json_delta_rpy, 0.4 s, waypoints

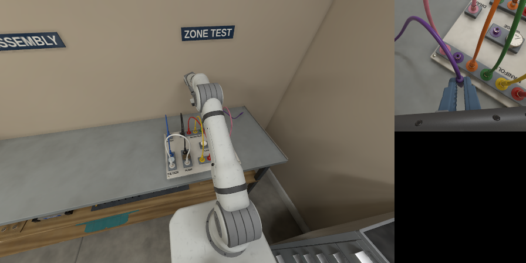R 676 -74 133, -42 -32 -85, -60 80 -1, 10. Base. Head -13 46. Camera 2 132 675, 68 -16 -72, -22 -97 0

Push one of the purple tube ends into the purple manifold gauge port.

{"arm": {"position": {"x": -44.1, "y": -46.1, "z": -26.9}, "rotation": {"roll": -7.4, "pitch": 9.7, "yaw": -16.3}, "grip": 0.00}, "base": {"forward": -0.1, "left": 0.0, "turn_left": 0.0}}
